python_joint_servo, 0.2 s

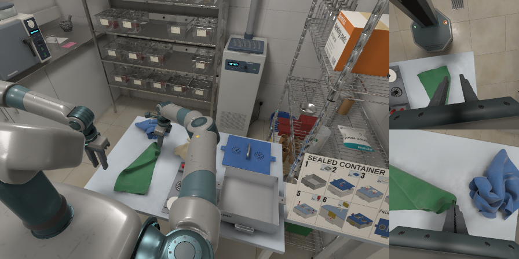R joints 86 -4 -112 49 -71 62 -42, 716 113 24, -1 20 -98, 100 2 -1, 2. L joints 112 53 -119 139 90 -73 84, 413 249 157, 0 0 -100, -1 100 0, 35. Torso joints 763. Base. Camera -52 -285 912, 71 19 -68, 27 -96 2
right.servo_j([1.494, -0.078, -1.948, 0.857, -1.238, 1.085, -0.726])
right.gripper.move(0.002)
left.servo_j([1.952, 0.916, -2.082, 2.433, 1.564, -1.269, 1.471])
left.gripper.move(0.035)
torso.move(0.763)
base.move(0.000, 0.000, 0.000)

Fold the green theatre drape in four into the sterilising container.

right.servo_j([1.493, -0.079, -1.948, 0.853, -1.239, 1.085, -0.728])
right.gripper.move(0.003)
left.servo_j([1.952, 0.916, -2.082, 2.432, 1.564, -1.269, 1.469])
